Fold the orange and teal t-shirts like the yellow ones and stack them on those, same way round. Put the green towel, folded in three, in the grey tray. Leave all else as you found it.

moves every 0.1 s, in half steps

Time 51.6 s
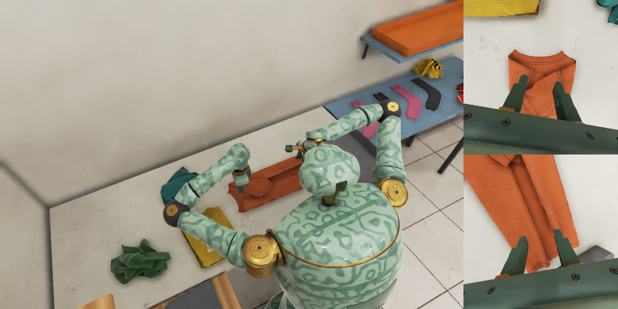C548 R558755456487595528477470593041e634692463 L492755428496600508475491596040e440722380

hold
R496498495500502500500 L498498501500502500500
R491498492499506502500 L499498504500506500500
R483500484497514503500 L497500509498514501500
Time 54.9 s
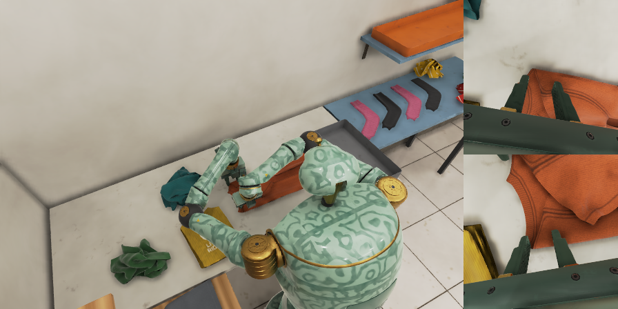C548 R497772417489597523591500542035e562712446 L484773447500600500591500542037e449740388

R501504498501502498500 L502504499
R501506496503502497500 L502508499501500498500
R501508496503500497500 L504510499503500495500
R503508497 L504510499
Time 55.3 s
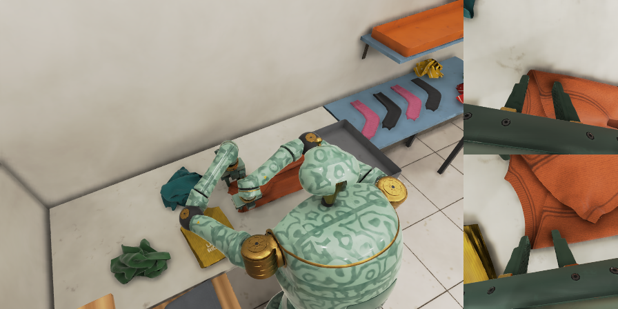C548 R497774417492596525591497542035e561712445 L485775447503600502591497542037e449743387

R503506497501500498500 L504506499501500498500
R501502498501500498500
hold
hold
hold
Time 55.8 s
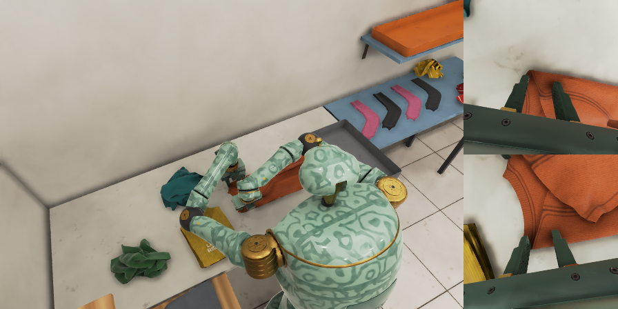C548 R498775416493596526591496542035e560712444 L485776447504600502591496542037e449744387

R502504499 L500504500
R501512502 L500512500
R501516502 L502516499
R500510500 L501512498
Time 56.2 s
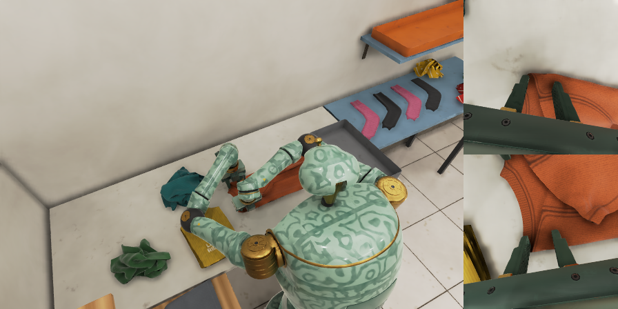C548 R498777417493596526591496542035e560714444 L485779447504600502591496542037e449746386

R500504500 L501506498
R500504500 L500504500502500499497
R500504500 L500506500
R500504500 L500506500500500500500
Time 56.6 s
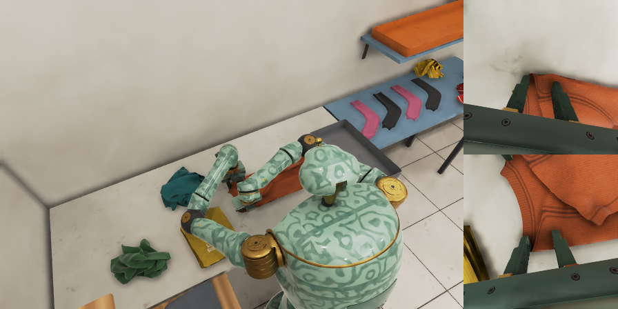C548 R498778417493596526591496542035e560714444 L485779447504600503591495542034e450747386

R501504502
R501504502 L499506498
R500504500500500500496 L499506498498500501497
hold
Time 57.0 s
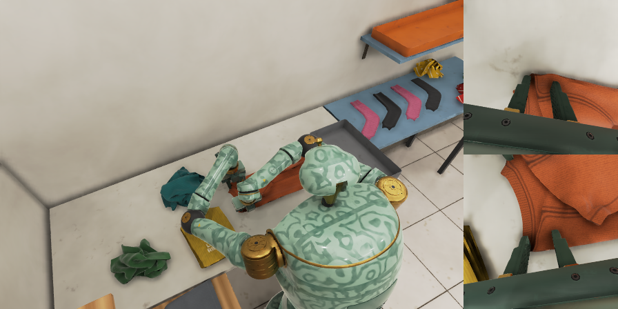C548 R498778417493596526591496542031e560714444 L485779447504600502591495542032e450747386

R498504501500500500490 L498506499498500501494
hold
R498506499500500500497 L495506497501500502495
R498504499
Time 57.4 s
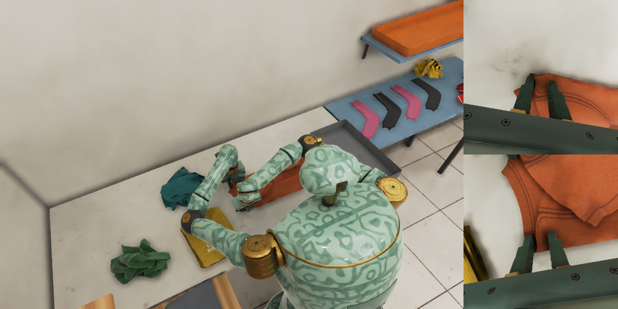C548 R497778417493596526591495542023e560714444 L485779447504600503591495542022e449747386

R496504499500500500494 L495506497498500501495
L495506497
R498506499498500501495 L495506497498500501494
R497504497
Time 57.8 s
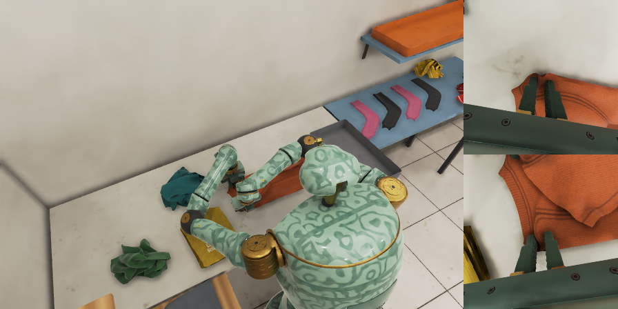C548 R497778417493596525591496542014e560714444 L484779446504600502591495542014e449747385

R497504497500500500495 L495506497501500502496
hold
R498506499500500500497 L495506497498500501496
R498506499
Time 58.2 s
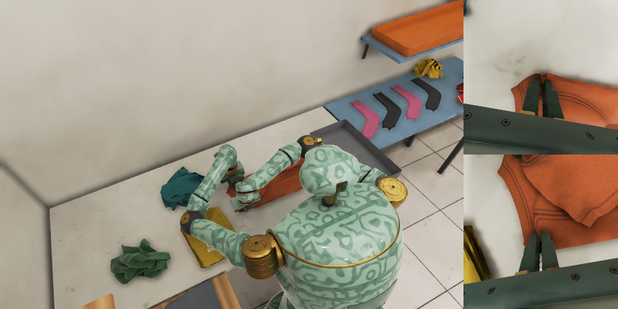C548 R496778417493596526591495541006e559714443 L484779446504600503591495542007e449747385

R498506499 L495506497
R495504497
hold
hold
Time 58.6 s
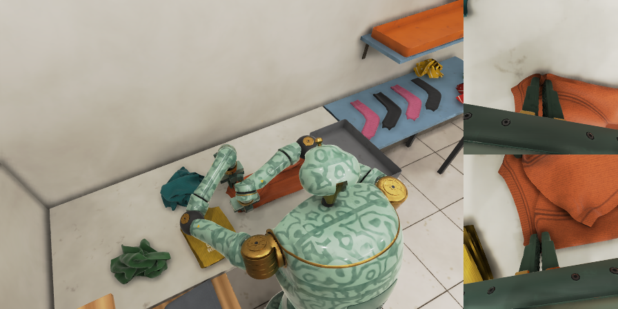C548 R496778416493596526591495541006e559714443 L484779446504600502591495542007e449747385

R500506500
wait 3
R500504500
hold
hold
L497504497
R499504498499500502500 L495504497499500502500
R498500499 L495500497499500504500
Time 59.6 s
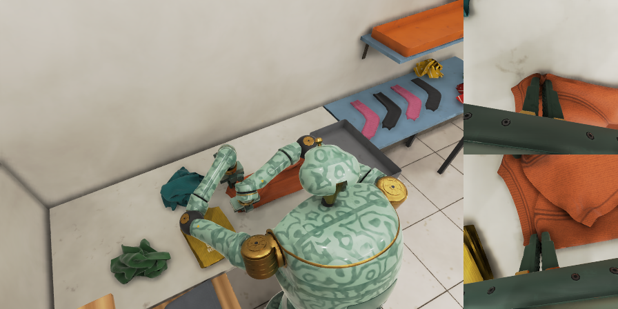C548 R496778416492596525591496541005e559714443 L483779446504600502591496542007e448747385

R498498499499500502500 L495496497497500505500
R497492497497498505500 L495492497497500505500
R496488495497498505500 L495488497497500505500
R496484495497500503495 L494484495
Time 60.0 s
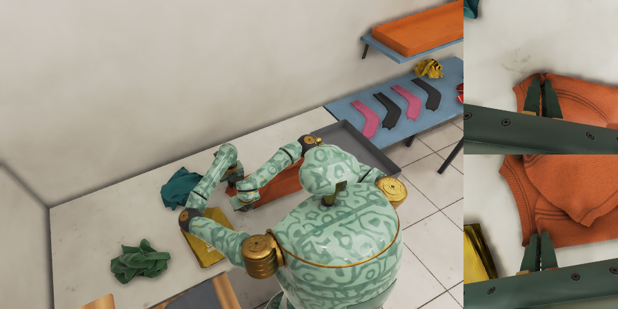C548 R495776416490597524591499542004e560714444 L482777445500600500591500542005e448744385

R494482495499500502500 L493480496499500502500
R494478495 L493476496499500502495
R494474493 L493472496
R492470494 L492470494
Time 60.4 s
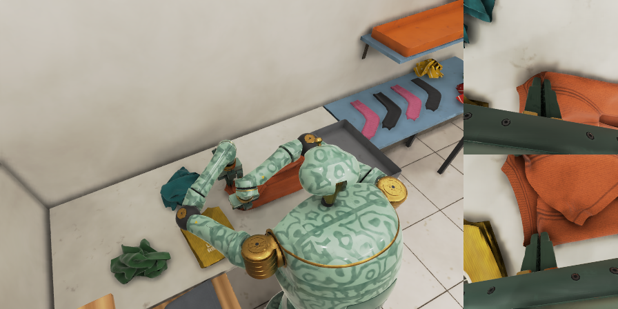C548 R494771415489597523591500542003e560712443 L481772445499600500591501542003e446739386

R492472494 L492472494
R494478495 L493478496e490474495
R497486497 L497484497e493476496
R499492498 Le495486497
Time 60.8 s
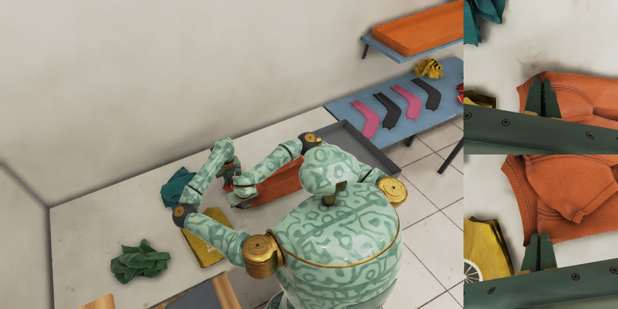C548 R492767414489597523591500542003e559709442 L479768444499600500591501542003e445734385

L500498500
hold
hold
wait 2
R502496499 L502496499
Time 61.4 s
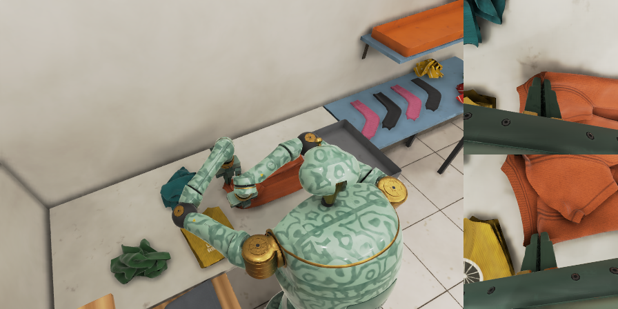C548 R492767414489597523591500542003e559709442 L479768444499600500591501542003e444733385

R504490501 L504490501
R509482502499500502500 L507480502
R513476502 L511474503499500502500
R518468505499500502500 L516468506
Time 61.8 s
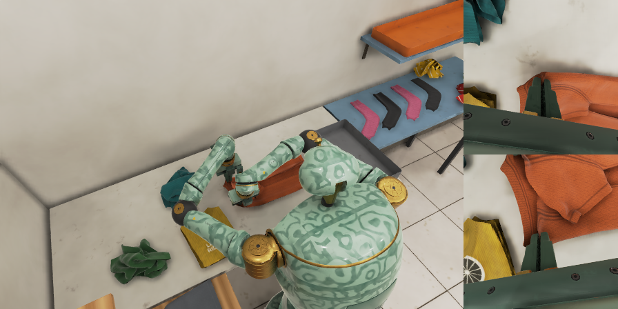C548 R494764415488597523591502542003e561707443 L480764445498600499591502542003e445730386

R521462508497500505500 L521462506499500504500
R524460510497500505500 L523458508497498505500
R526460511497500505500 L526458509497500505500e517446522
R529462512 L528462510497500505500e519448522
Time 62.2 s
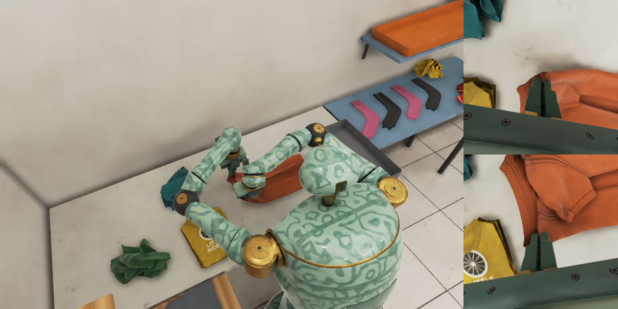C548 R499756417484596521591506542003e567702448 L485756447495600498591505542003e448720391

R531464512497500503500 L531464514499500504500
R533468513497500505500 L534466515499500504500
R536468514497500505500 L536468514497500505500
R538472514497500505500 L538472514497500505500
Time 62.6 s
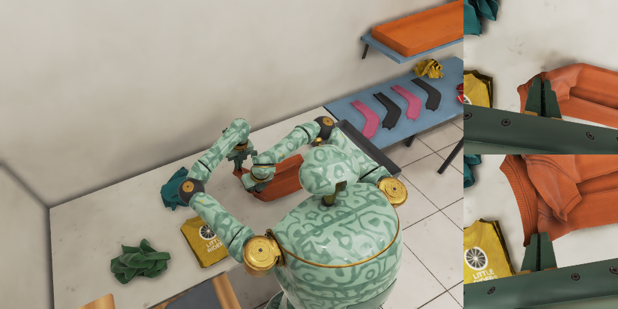C548 R506749420481596519590510542003e575699453 L492749450492600496590509542003e454711397

R538474514497500505500 L536474516499500504500e536454523
R538478516497500505500 L536476516499500504500
R538480516 L538478516499500504500
R534484515499500502500 L534484515497500505500
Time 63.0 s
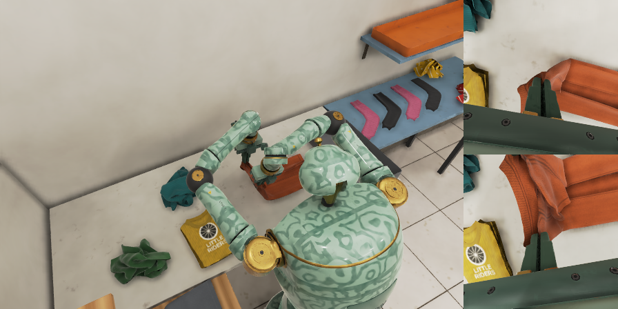C548 R514744424477596518590514542003e584698458 L500744453488599495590513542003e462703401

R526488511499500502500 L526488511
R519492507499500502500 L519492507501500502500
R511496503 L511494503501500502500
L504496501
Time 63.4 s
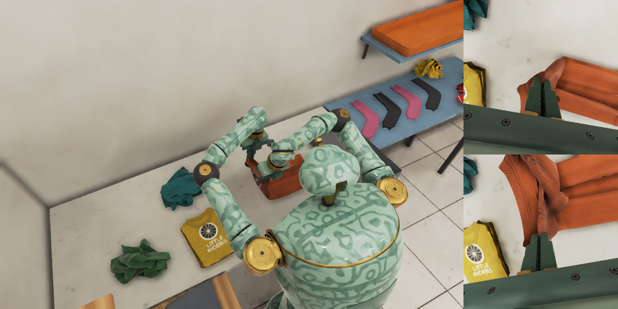C548 R518742426475595517590516542003e589698461 L504742455486599494589515542003e467700404

L502498499
hold
hold
hold
B500496500
